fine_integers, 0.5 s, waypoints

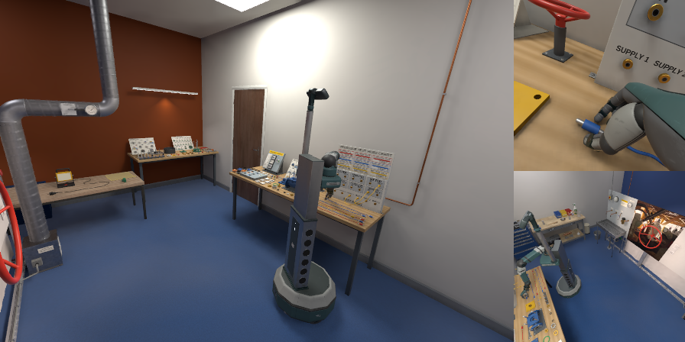R 419 476 795, -16 34 -93, 92 39 -2, 13, tips 15 27 125, 15 67 125, 6 43 74. Base. Camera -883 -1442 1711, 24 93 -28, 97 -23 5
41855,47574,79501,-15502,-23274,-2821,1347,1498,2658,12461,1550,6701,12525,612,4308,7408,0,0,0

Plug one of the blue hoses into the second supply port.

41859,47526,79446,-15452,-23270,-2822,238,1546,3577,12481,1559,5961,12538,568,4357,7405,20,0,0
